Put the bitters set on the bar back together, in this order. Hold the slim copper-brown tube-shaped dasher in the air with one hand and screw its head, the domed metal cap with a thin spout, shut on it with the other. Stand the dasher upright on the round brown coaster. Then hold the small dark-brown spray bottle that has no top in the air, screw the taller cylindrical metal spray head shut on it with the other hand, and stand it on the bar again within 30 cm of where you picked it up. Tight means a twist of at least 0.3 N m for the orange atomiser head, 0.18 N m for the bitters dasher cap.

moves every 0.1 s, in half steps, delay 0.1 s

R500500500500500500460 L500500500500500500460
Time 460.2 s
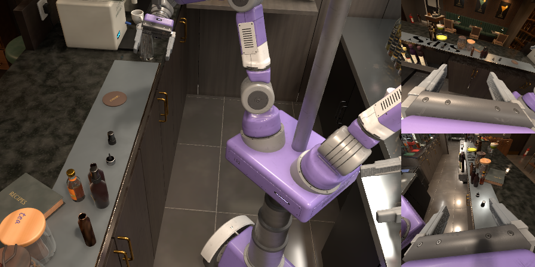C543 R463661514485547413402480506094e536616532 L584641363405531501500497600094e648621437

R499502497503496505460 L492502500499500497460
R496506492506492514460 L480504496497502497460
R491514482512482529500 L458508493494506492460
R488520473520472544461 L438512489491508489471
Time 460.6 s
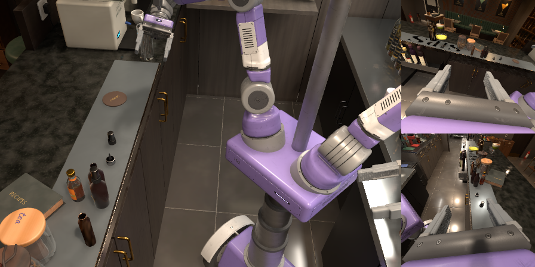C543 R462662513486548414404473501076e536616532 L581641362406533502501499600070e647621436

R484528464528460559500 L416520486488510486500
R480532458532450571500 L398526485486512483500
R478534455534444573500 L387530487486514485500
R480534458532442571500 L385532491487514488500
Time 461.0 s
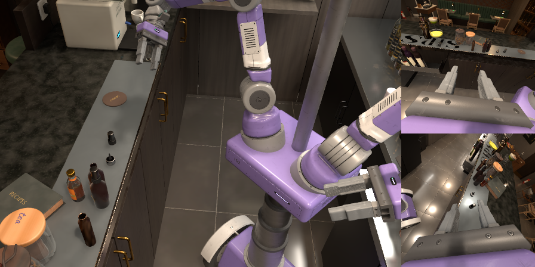C543 R458668505488560421432437463044e536616531 L562646360410544506511507599048e640618428

R480534458531438568500 L390534495488514490500
R480534458532434567500 L398536499490516493500
R480534456533430567500 L398538504493516496500
R479534454532426565500 L396544505494516498500
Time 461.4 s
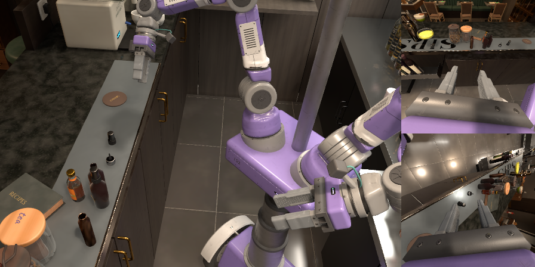C543 R454675495490572431495431428044e533616531 L538654359415551513523514596048e627617417

R478534455531422560500 L393546508496516501500
R478534457532420558500 L391550512497514503500
R478534455531418554500 L397548516498512506500
R478534455531416549500 L404548518500512506500
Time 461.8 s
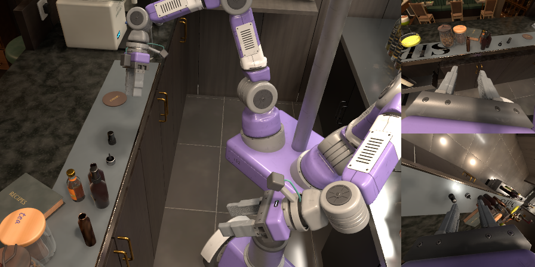C543 R449683485492583444564462433044e528617528 L515664361417551522534517592048e611618407

R480534456529412547500 L406548519501512509500
R480534456529410543500 L402554519505510510500
R478534457528410538500 L399556523507508513500
R478534455527408536500 L400558525508506513500
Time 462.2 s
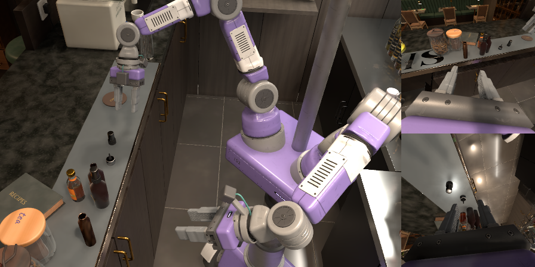C543 R445690476495591459599500486044e519619523 L494675365416545530541517590048e596624399

R478534455526406531500 L404558524510504514500
R480532456525404527500 L409556522512500514500
R480532458524406524500 L407558521516498516500
R481530460523408520500 L404560520520494517500
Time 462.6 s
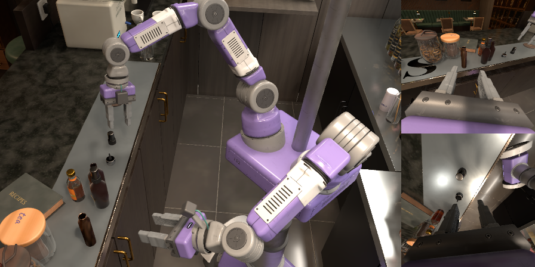C543 R440698466497597475581517556044e508623515 L473688371413533535541514590048e580634391

R481530460522408515500 L404562518520492515500
R480530458524404512500 L407558517521490513500e431578487
R481530460521408507500 L418548514517490512500
R482526465518420503500 L433536513512492508500
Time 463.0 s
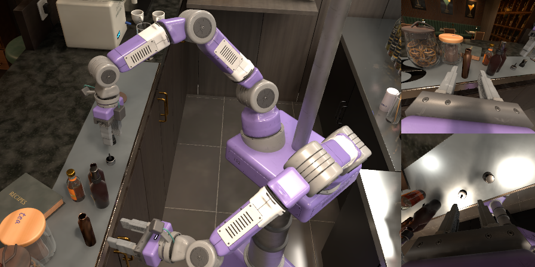C543 R436704457499600491523509597044e499630505 L452701375408519535536503593048e565651386

R487518475514440502500 L453520508509496505500
R493512483508460502500 L470508507
R499506491504478501500 L486502504
hold
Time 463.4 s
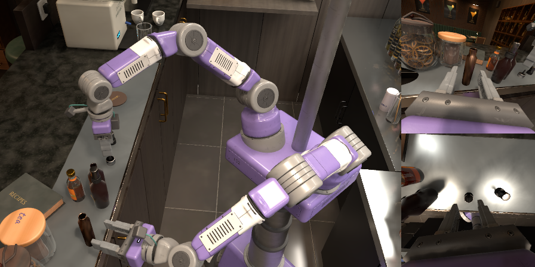C543 R433708452500600499485501599044e493637497 L443705377407514533534500594048e557661387

L500500500500498500500
hold
hold
R497502501 L498500499
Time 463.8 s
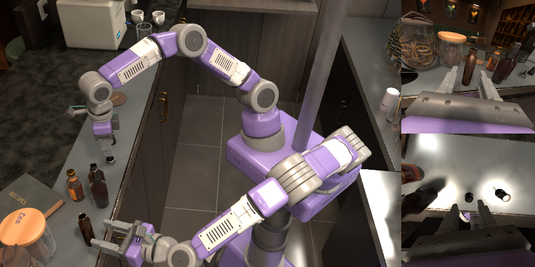C543 R433708452500600500481500598044e492637497 L443705377406514532533500594048e557661387

R497510501 L490502505
R497524501 L480504510
R497542503 L465508518
R497554503 L451510522
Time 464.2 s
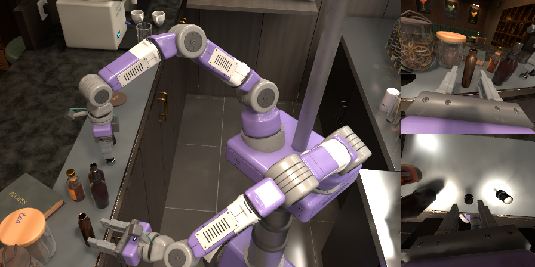C543 R433712452500600500481500598044e492638497 L440706378406514532533500594048e555662387

R499552504 L449510522
R499542502 L457508516
R500526500 L474504509
R501512498500500500460 L486502504500500500460
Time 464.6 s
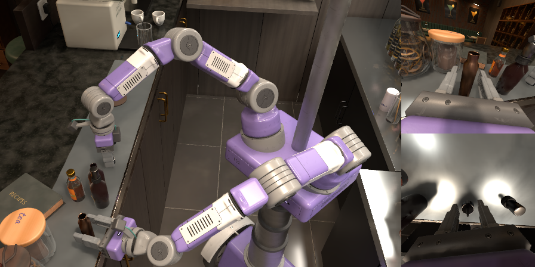C543 R433722453500600500481500598044e489640497 L430708383407514533533500594048e548670392

R503504499500500500460 L494500500500500500460
R500502500500500500460 L497500501499500502460
hold
hold
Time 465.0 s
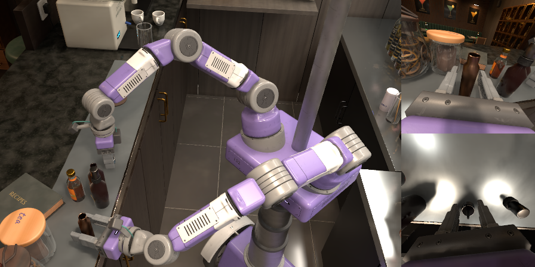C543 R433723453500600500481500598043e489641497 L429708383406514533533500594048e547672393

R500500500500500500472 L500500500501500498463
hold
R500494500 L503494499
R500484500 L507488498
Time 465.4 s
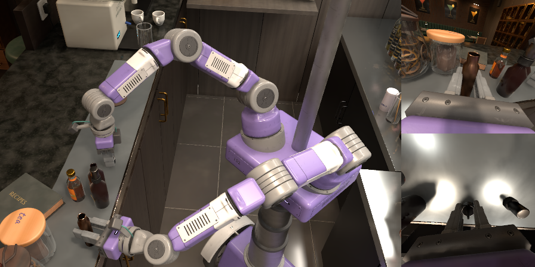C543 R433723453500600500481500598027e489641497 L429708383407514533533500594028e547671393

R500466500500502500500 L518480503
R501448503500504500500 L527476513499502502500
R502428507500506500500 L543474530499508502500
R499416510500510500500 L554478548500510500500
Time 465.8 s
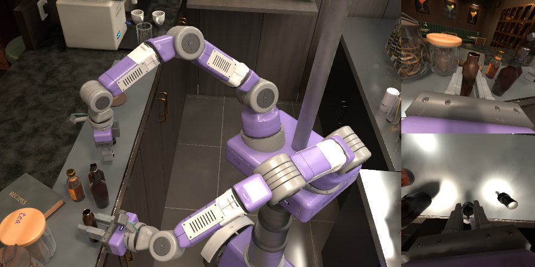C543 R433714453500600500483500599027e490639497 L433704385407514534534500594028e550666391

R498406514500514500500 L563486568501512498500e537436501
R497398516500516500500 L562494582500516500500e534442506
R497404516500514500500 L552496594500516500500
R498418514500514500500 L538496600500516500500
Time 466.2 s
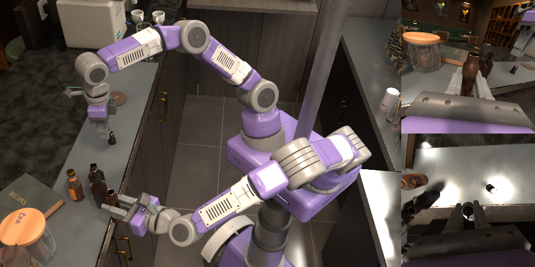C543 R432693456500600500494500600027e494635498 L446701400410514542543500591028e558653391

R497442510501512498500 L520498605500518500500
R498460508501508498500 L506496609500518500500
R498482506500504500500 L492496611500516500500
R499496504 L483496608500516500500
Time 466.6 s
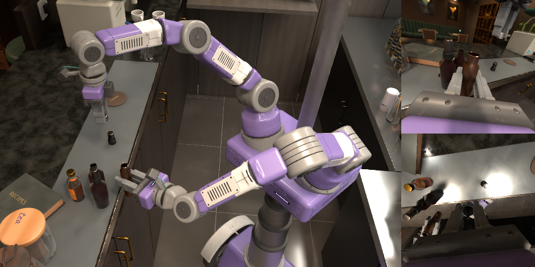C543 R432681458500600500501500600027e495635497 L450700423416514553553500585028e559647395

L470496602500516500500
L455496595500516500500
L443498589500514500500
L438498583500514500500
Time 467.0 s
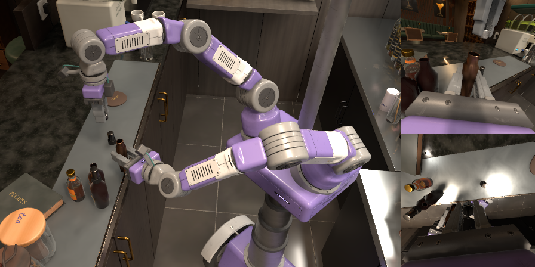C543 R432681459500600500501500600027e495634497 L442700445423514563563500577028e551650402

L442496572500512500500
L450496560500510500500
L464498541500508500500
L478500524
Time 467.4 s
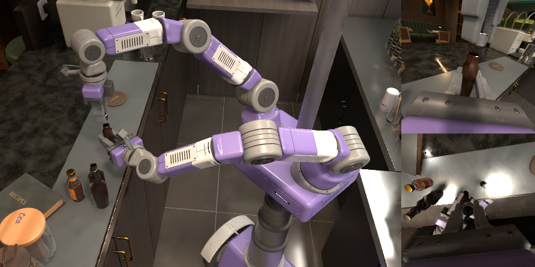C543 R432681459500600500501500600027e495634497 L430699460429514569570500571028e540658413

L491498510
hold
hold
L500500500
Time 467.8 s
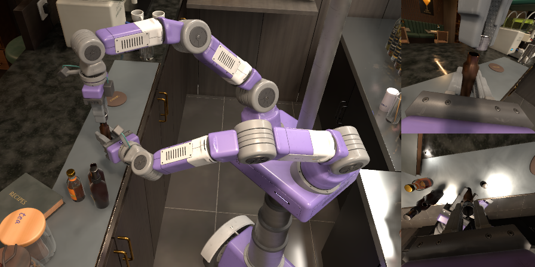C543 R432681459500600500501500600027e495634497 L428699462430514570571500571028e538661416

hold
hold
hold
R498504499
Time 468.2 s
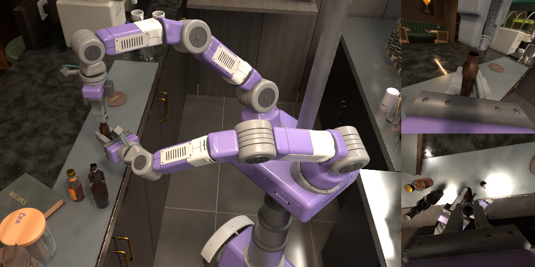C543 R432681459500600500501500600027e495634497 L428699462430514570571500571028e538661416

R498508499
R498514499
R497516501
R499516502
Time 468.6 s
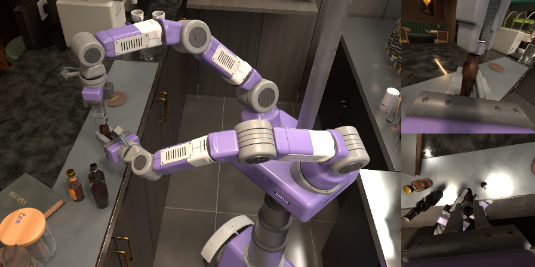C543 R431684458500600500501500600027e495634497 L428699462430514570571500571028e538661416

R500512500
hold
hold
hold
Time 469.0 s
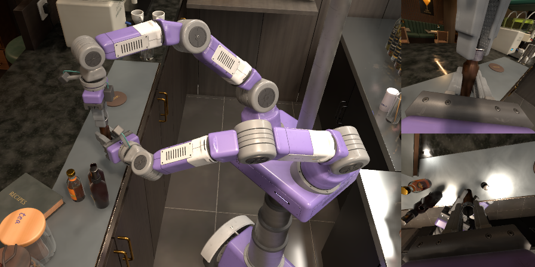C543 R431686459500600500501500600027e495634498 L428699462430514570571500571028e538661416

R500508500
R500516500500506500500
R500512500500526500500
R500504500500552500500
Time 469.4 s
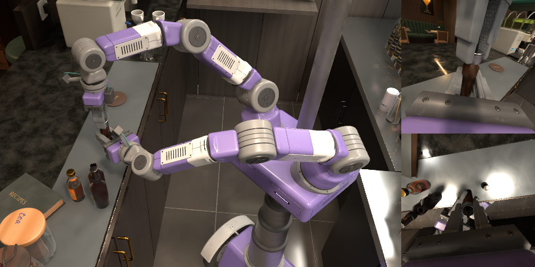C543 R431688459500600500506500600027e495634498 L428700462430514570571500571028e538661416

R501502498500580500500
R501500498500602500500
R501502498500612500500
R500502500500614500500
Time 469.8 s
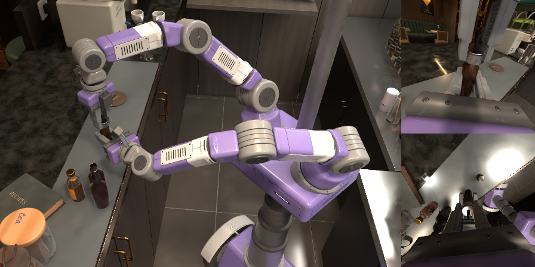C543 R431688459500600500564500577027e495634497 L428699462430514570571500571028e538661416

R500502500498614499500
R499502497498614499500
R499500497500614500500
R499502497500614500500
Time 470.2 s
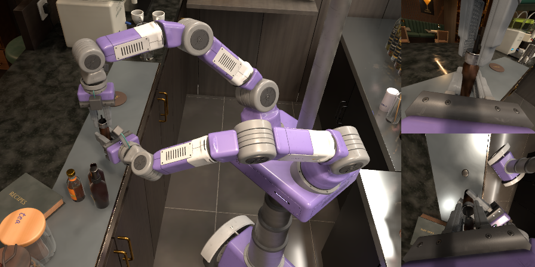C543 R431688459501600500600499502027e497633495 L428700462430514570570500571028e538661416

R498502499499614502500
R498502499499614502500 L503498503499502502500
R496500499497614501500
R496500499497614501500
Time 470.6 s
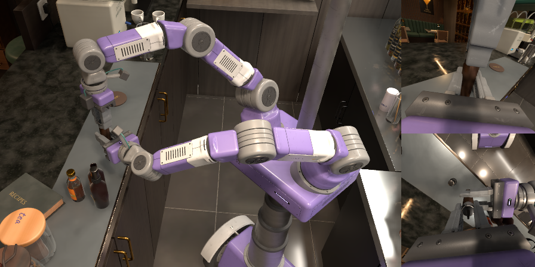C543 R432688459501600500568499426027e498632492 L428700462430515570571499571028e537661416

R496500501499614502500
R496500501499614502500
R496500501499614502500
R494500500499614502500
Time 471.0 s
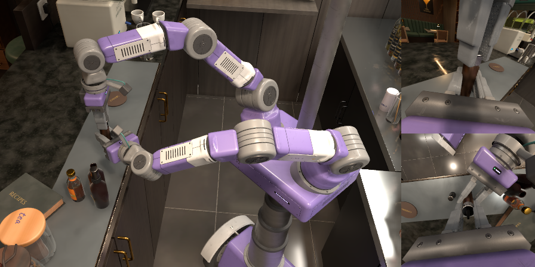C543 R432688459501600500500500400027e499632490 L428699462430515570571500571028e537661416

R496502501499614502500
R496502501499614502500
R496500501499614502500
R496500501499612502500
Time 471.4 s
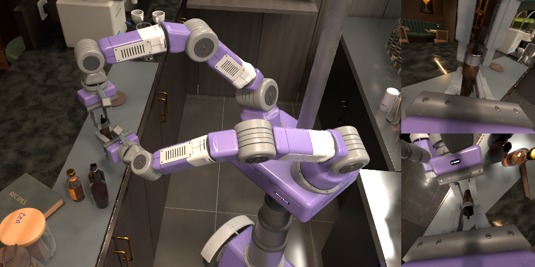C543 R432688458500600499418500442027e501631487 L428700462430515570571500570028e537661416

R496500501500602500500
R497500501500590500500
R497500501501572503500
R497500501501554503500
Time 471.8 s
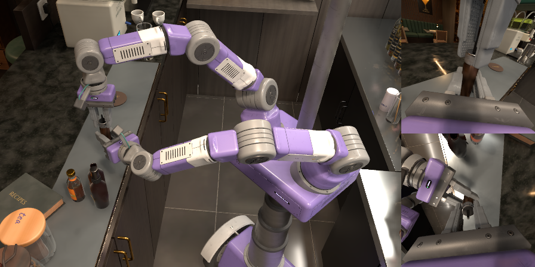C543 R431688458500600500400500509027e502632484 L428699462431514571572500570028e537661416

R498500499500540500500
R500500500500526500500
R500502500500514500500 L498500499
R500500500500508500500
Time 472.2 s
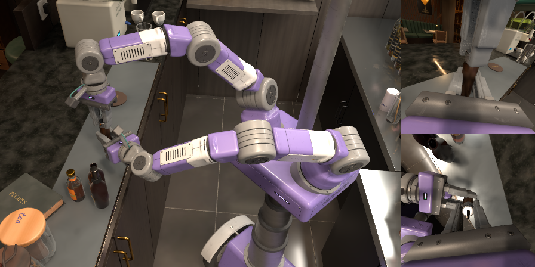C543 R431688459500600500406500534027e502632483 L428699462431514571572500569026e537661416

hold
hold
hold
hold
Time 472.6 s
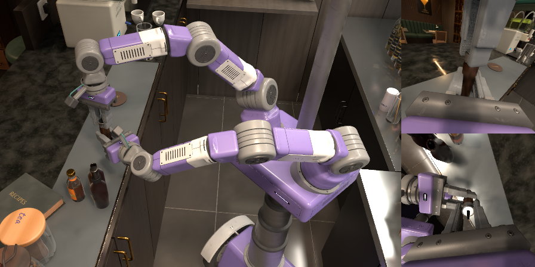C543 R431688459500600500406500535027e502632483 L428699462431514571572500569026e537661416

L495500496500496500500
hold
hold
hold
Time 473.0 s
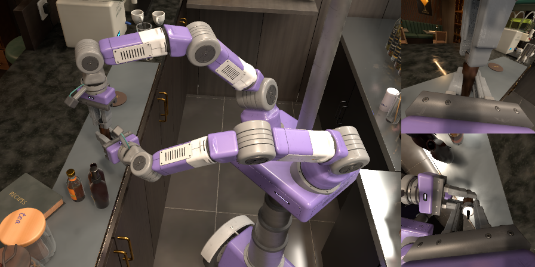C543 R431688458499600500406499535027e502632483 L428699462431514571572501569026e537661416

L496500499501496498530
hold
hold
hold
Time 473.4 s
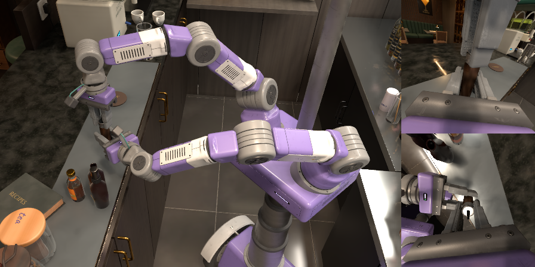C543 R431688459500600500406500535027e502632483 L428699462431514571572500570033e537661416

R500500500
L502500501500500500500
L505500497
L509498490
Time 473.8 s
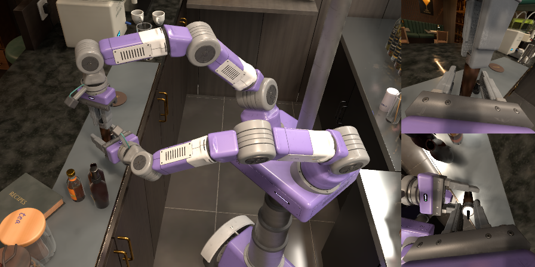C543 R431688459500600500407500536027e502632482 L428699462430514570571500570056e537661416

R499492502500496500500 L519496479e516480490
R499482504500488500500 L534496467499500497500
R500466508500474500500 L536498465492496491486
R500452515500460500500 L531504474485492481500
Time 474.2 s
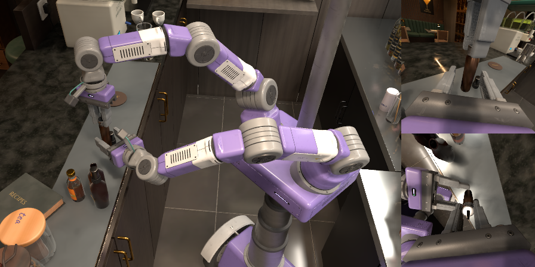C543 R431686459500600500405500530027e502632483 L433699456430516570570500571056e540657413

R497444530500446500500 L519514493475488467500
R495444551500434500500 L503522511466484456500
R490454570500426500500 L493524521462480453500
R487472588500422500500 L488522524462478453500
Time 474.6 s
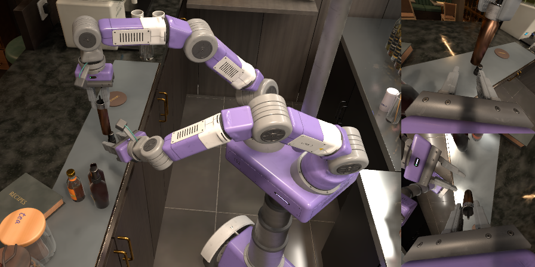C543 R430674467500600500401500487027e500632488 L436702456432547557563497578042e545646421

R486486596500420500500 L490518520466480460500
R486498596500424500500 L493510515475486471500
R486506596500426500500 L498506506486490483500
R486514596501422498500 L500504500494496494500
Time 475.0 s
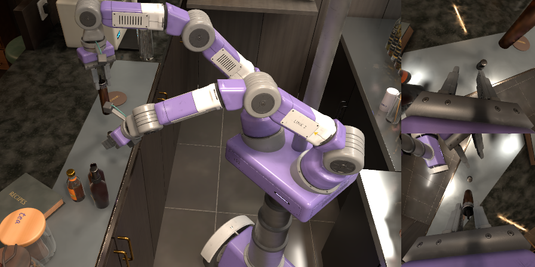C543 R427672488500600499424499435027e499630498 L434705459442573536552500585042e542646444

R486520598502422501500 L500502500
R487526594502424501500
R488532593500424500500
R487534594500424500500
